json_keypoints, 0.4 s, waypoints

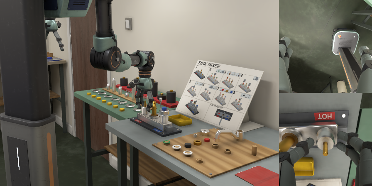R 419 -210 69, 0 0 -100, 46 89 0, 43, tips 0 -31 146, 12 30 147, -12 29 147. L 411 362 322, 0 0 -100, 0 -100 0, 126, tips 0 75 145, 12 -74 147, -12 -74 147. Base. Camera -973 -981 531, 84 48 -24, 50 -87 0
{"right": {"points": [418.8, -209.5, 188.7, 404.6, -237.9, 68.7, 433.5, -181.8, 68.6], "thumb": [0.0, -30.6, 145.5], "index": [11.5, 30.1, 146.9], "middle": [-11.5, 29.2, 146.5]}, "left": {"points": [411.2, 362.5, 442.1, 410.8, 289.4, 322.1, 410.9, 435.5, 322.1], "thumb": [0.0, 75.2, 145.4], "index": [11.5, -74.1, 146.5], "middle": [-11.5, -74.1, 146.5]}, "base": [0.0, 0.0, 0.000]}

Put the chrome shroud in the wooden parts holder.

{"right": {"points": [418.7, -210.8, 188.6, 405.0, -238.2, 68.7, 432.7, -184.2, 68.5], "thumb": [0.0, -28.1, 145.5], "index": [11.5, 27.0, 146.9], "middle": [-11.5, 26.8, 146.5]}, "left": {"points": [411.2, 362.3, 442.1, 411.0, 289.2, 322.1, 411.0, 435.3, 322.1]}, "base": [0.1, 0.0, 0.000]}
